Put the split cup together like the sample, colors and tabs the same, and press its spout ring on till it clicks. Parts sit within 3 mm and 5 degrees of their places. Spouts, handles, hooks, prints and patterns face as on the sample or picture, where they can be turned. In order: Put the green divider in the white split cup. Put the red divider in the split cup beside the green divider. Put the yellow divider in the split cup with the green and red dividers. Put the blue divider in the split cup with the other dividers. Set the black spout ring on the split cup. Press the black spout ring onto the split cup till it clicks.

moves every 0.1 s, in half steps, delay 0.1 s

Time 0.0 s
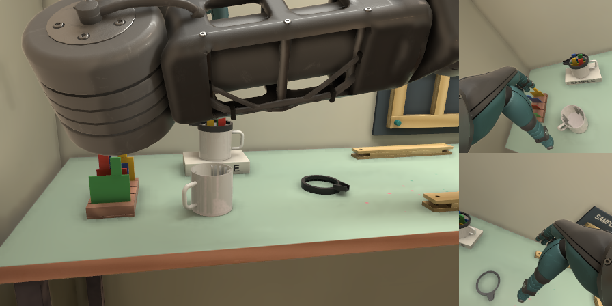C516 R575494466488599502500498600096t515488623i521606624m504606625r487607622e672458438 L490506421501600506565504424096t515512623i521394624m504394625r487393622e477505326

hold
Lm500502500
Li498500500m500519499r500511501
Li496500500m500544485r500542494
Li495500500m502555462r502563467
Lm502541456r503551448
Li498500500m502517469r503523456
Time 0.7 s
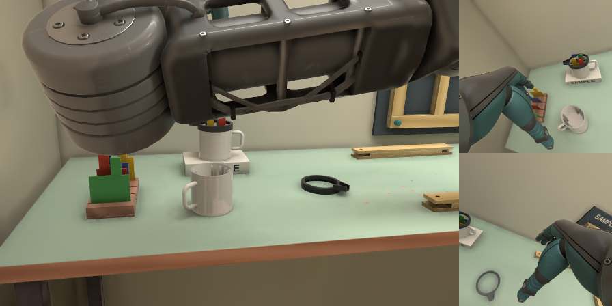C516 R575494466488599502500498600096t515488623i521606624m504606625r487607622e672458438 L490506421501600506565504424076t515512623i517395624m505448599r488450602e477505326

hold
Lm500501494r500500492
Lt500499500i500501500m500500496r500499496
L492500500500502500500t500488501i500511501
L477502503500506500500t500486501i500512501
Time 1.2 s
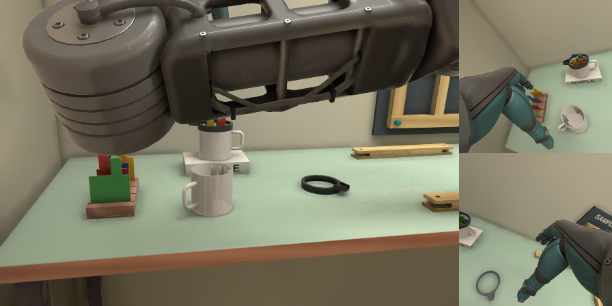C516 R575494466488599502500498600096t515488623i521606624m504606625r487607622e672458438 L490506421501600506565504424070t515511623i516396624m506456575r490460567e477505326

L458510507499514501500t500485501i500515501
L439518509499520501500t500487500i500514500
L427532510499522501500t500487500i500513500
L421546510499524501500t500487500i500512500
L421558510499524501500t500488500i500512500
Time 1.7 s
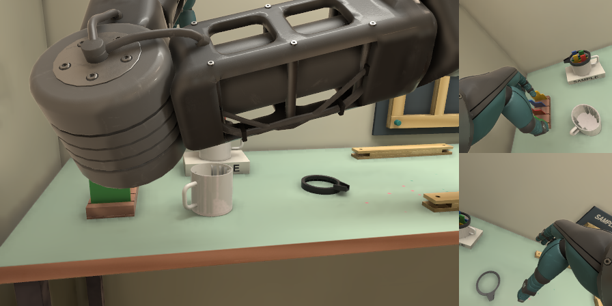C516 R575494466488599502500498600096t515488623i521606624m504606625r487607622e672458438 L475511423501600505553503415035t515488624i516419625m506456575r490459566e479511324

L422564509497524503500t500490500i500512500e511522486
L424568510497524503500t500491500i500510500e508516486
L427568510500522503500t500492500i500505500e505510491
L431566509500520503500t500497500i499503500
L437560509500520503500i499500500
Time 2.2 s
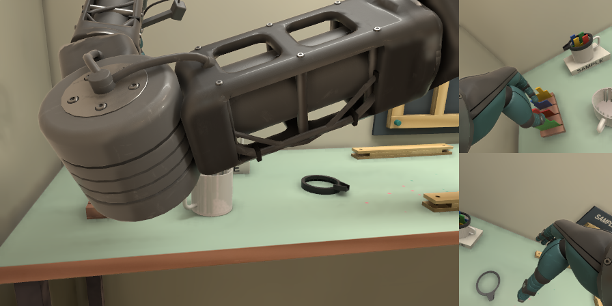C516 R575494466488599502500498600096t515488623i521606624m504606625r487607622e672458438 L455529425501600503533502406014t515474625i516433625m506456575r490459566e481516321

L449546507500516503500t501493498i501509498m500500499r500500499
L462532505499512501500t500498500i500502500
L479518502t500491498i501509498m500500498r500500498
L493506502501502501500t499502501i499498501m500500501r499500500
L500502500i499497501m500500501r500500501
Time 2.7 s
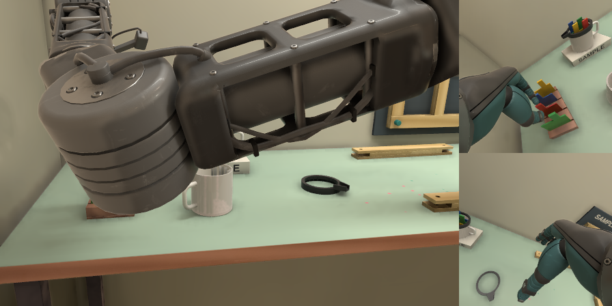C516 R575494466488599502500498600096t515488623i521606624m504606625r487607622e672458438 L444538427500600502522502403004t515468623i516440624m506456573r490459565e480515322

L500500500500500500500
hold
hold
L503510500
L504522501
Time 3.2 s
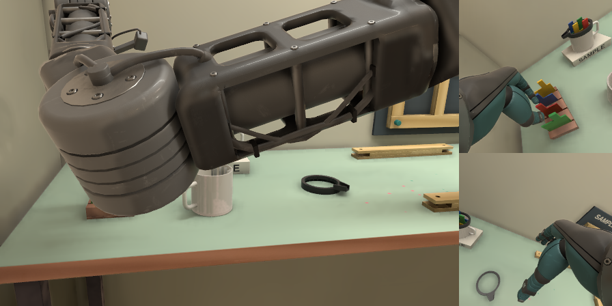C516 R575494466488599502500498600096t515488623i521606624m504606625r487607622e672458438 L444539427500600502522502402010t515471625i515436626m506456574r490459566e481516322

L504538501500498500500
L506550503
L506552503
L501544501t500498500i500501500
L499532501t500494500i501506500
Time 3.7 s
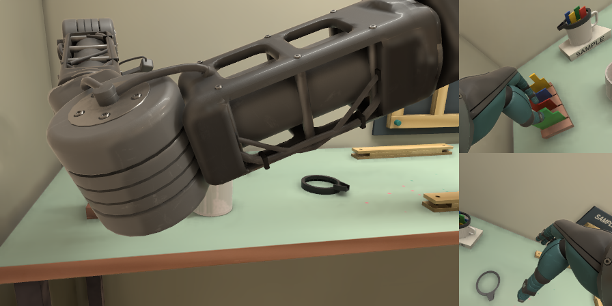C516 R575494466488599502500498600096t515488623i521606624m504606625r487607622e672458438 L446550427500600502523502403010t515471625i515436626m506456574r490459566e482519321

L499526501
L500516500t500494500i501507500e499496499
Lt500495500i500506500
L500500500t500495500i500506500
Lt500495500i501506499
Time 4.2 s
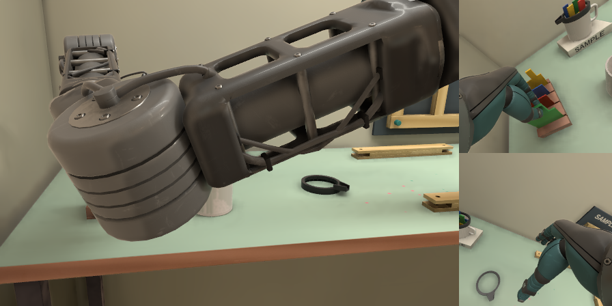C516 R575494466488599502500498600096t515488623i521606624m504606625r487607622e672458438 L446554427500600502523502403000t515464625i516444626m506456574r490459566e483520320

Lt500497499i501505498
Lt501492497i502509497m500500497r500500498
Lt501491496r500500497
Lt501490497i501510497m500500497
Lm500500497r500500497
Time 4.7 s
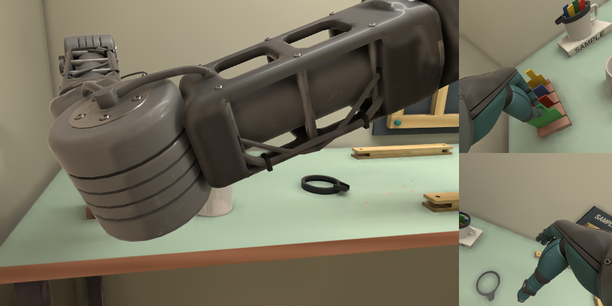C516 R575494466488599502500498600096t515488623i521606624m504606625r487607622e672458438 L446554427500600502523502403000t515462624i517446626m506456572r490459564e483520320

L500492500m500500497r500500497
L500478500
L500454500m500500497r500500497
L500434500499502501500
L510422501500514500500m500500497r500499497
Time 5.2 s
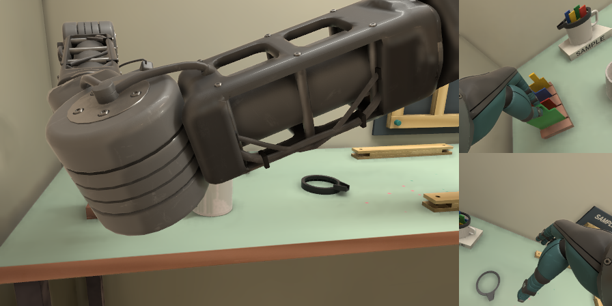C516 R575494466488599502500498600096t515488623i521606624m504606625r487607622e672458438 L446548427500600503523503403000t515463625i516446626m506456568r490459560e482519321

L523416502500534500500
L533428503500548500500m500500497
L537446502500556500500m500499498r499499499
L540464502499558499500
L538474503499560499500
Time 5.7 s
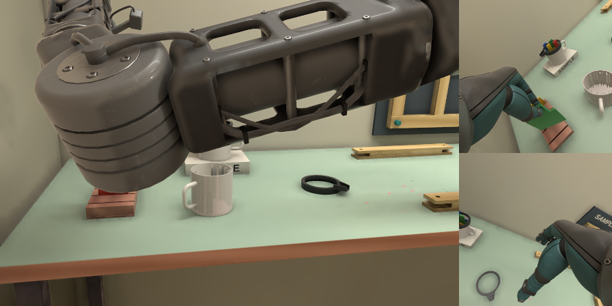C516 R575494466488599502500498600096t515488623i521606624m504606625r487607622e672458438 L453530428500600503485503401000t515463625i516446626m506455564r490458557e479512325

L537480505501560499500
L538484503501560499500e488450519
L540488502500558500500e488438519
L538490503499558499500
L537492505500560497500
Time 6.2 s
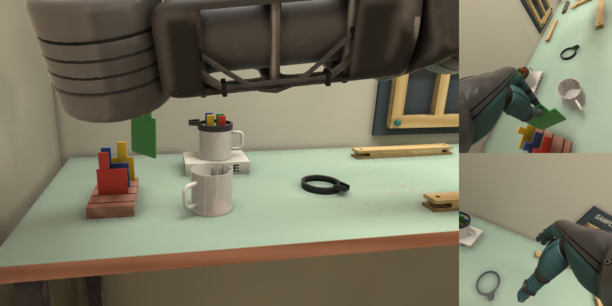C516 R575494466488599502500498600096t515488623i521606624m504606625r487607622e672458438 L464525429502600502435503424000t515463625i516446626m506455564r489458557e475500331

L537492505501560499500
L540496505500560500500
L543496505500560500500
L541498506499560499500
L540498505499560499500
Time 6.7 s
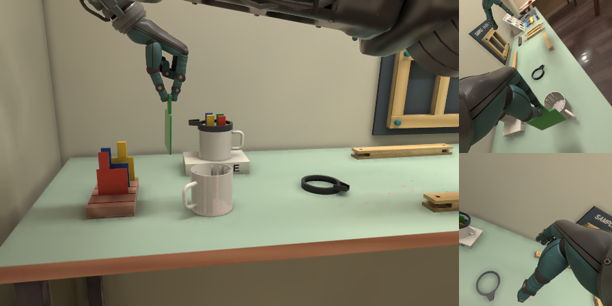C516 R575494466488599502500498600096t515488623i521606624m504606625r487607622e672458438 L474524430504600500405504470000t515463625i516446626m506455564r489458557e475477341

L540498505500560497500
L540500505500560497500
L540502505499558499500
L541500503500558500500
L538500503500558500500
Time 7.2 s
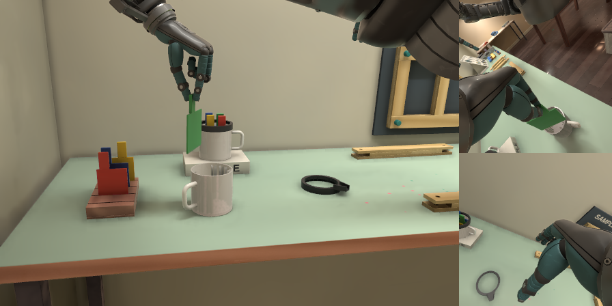C516 R575494466488599502500498600096t515488623i521606624m504606625r487607622e672458438 L485524431505600497403505524000t515463625i516446626m506455564r489458557e479466356

L535500503497554500500
L530502503497544500500
L523500502500532500500
L513500501500518500500
hold
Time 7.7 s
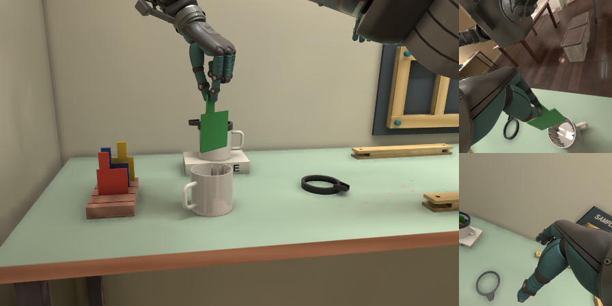C516 R575494466488599502500498600096t515488623i521606624m504606625r487607622e672458438 L492524431504600495421506561000t515463625i516446626m506455564r489458557e483462366

hold
hold
L497518497500500497500
L493534496501498496500
L494544494
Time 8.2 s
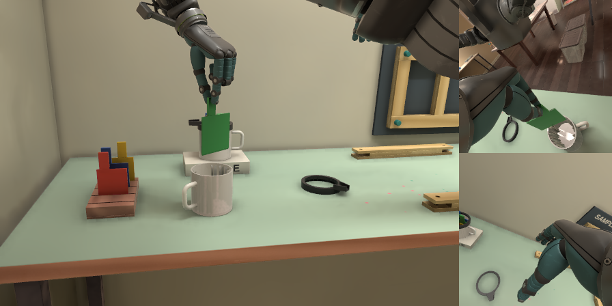C516 R575494466488599502500498600096t515488623i521606624m504606625r487607622e672458438 L492526431505600495422507562000t515463625i516446626m506455564r489458557e483462367

L497544497
L500538500t502491497
L500530500
L500530500
L499536501
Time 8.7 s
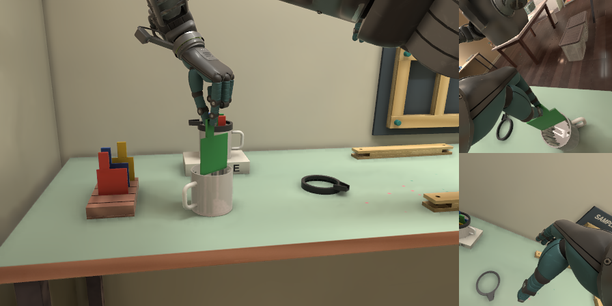C516 R575494466488599502500498600096t515488623i521606624m504606625r487607622e672458438 L492536430505600495421507561000t515463625i516446626m506455564r489458557e482466367

L499552501
L500564500
L500562500
L500550500
L499534501
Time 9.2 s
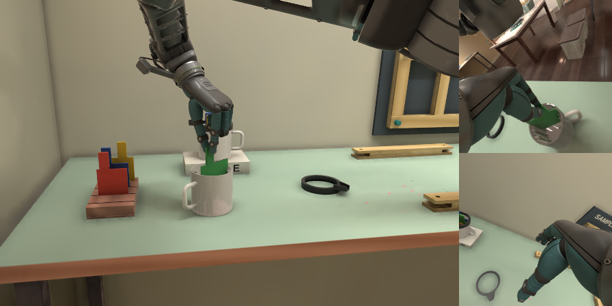C516 R575494466488599502500498600096t515488623i521606624m504606625r487607622e672458438 L492551430505600495421507561000t515463625i516446626m506455564r489458557e482470370

L499522501
L501510501
hold
L500500500
hold
Lt501493498i501507498
Lt500498499i500502499
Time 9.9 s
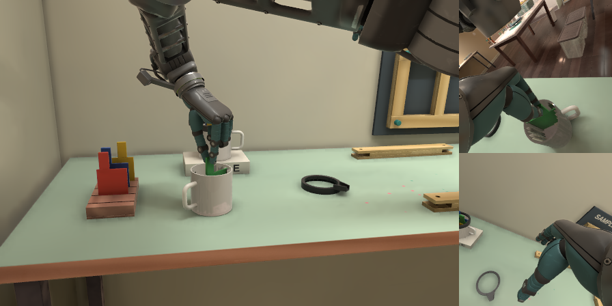C516 R575494466488599502500498600096t515488623i521606624m504606625r487607622e672458438 L492555430505600495421507561000t515463625i516446626m506455564r489458557e482472372

Lt500501500i500499500
Lt500503500i499497500
Lt500505500i499495500
Lt500506500i499492499m500499503r500501504
Lt500502500i499494500m500501506r500501505
Li499497500m500501504r500501505
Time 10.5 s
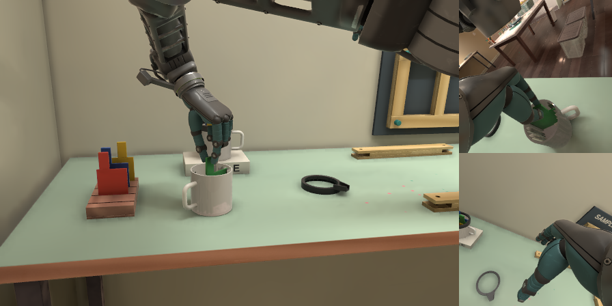C516 R575494466488599502500498600096t515488623i521606624m504606625r487607622e672458438 L492555430505600495421507561005t515468625i516442626m506455564r489458558e482472372

Lm500503505r500501505
Lt500499500i500501500m500501504r501501504
L500498500m500500505
L500486500m500500502
L500472500m500499502r500500501e501486496
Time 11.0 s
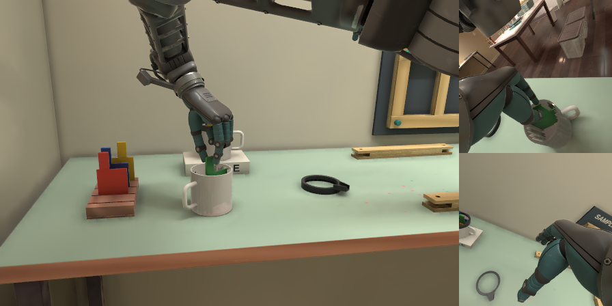C516 R575494466488599502500498600096t515488623i521606624m504606625r487607622e672458438 L492555430505600495421507561005t515468625i515439626m506457572r490460565e482472372

L494456500500494500500e500482489
L486448500500484500500t500503500i500496500
L472456501500468500500
L462468502501452499500t500503500
L456480503501444499500
